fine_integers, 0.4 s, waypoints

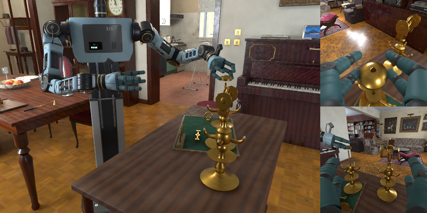R 530 116 379, 32 95 6, 95 -32 0, 112, tips 19 -66 131, 19 66 131, -19 66 131, -19 -66 131. L 483 525 373, 93 4 -38, 4 -100 0, 38, tips 19 27 131, 19 -27 131, -19 -31 131, -19 31 132. Base. Camera 1403 -46 570, -91 25 -32, 27 96 0
52951,11602,37919,-13943,-10051,-14804,11170,1859,-6595,13111,1857,6577,13119,-1857,6577,13118,-1857,-6585,13115,48341,52497,37311,-25875,-482,-17415,3752,1856,2681,13082,1857,-2691,13097,-1857,-3057,13144,-1857,3089,13150,0,0,0

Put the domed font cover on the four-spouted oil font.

52958,11588,37917,-13942,-10054,-14807,11170,1859,-6583,13116,1857,6567,13123,-1857,6567,13122,-1857,-6567,13123,48595,52448,33881,-25877,-481,-17411,3801,1856,2685,13068,1857,-2669,13062,-1857,446,11843,-1857,-566,11700,-2,-2,0
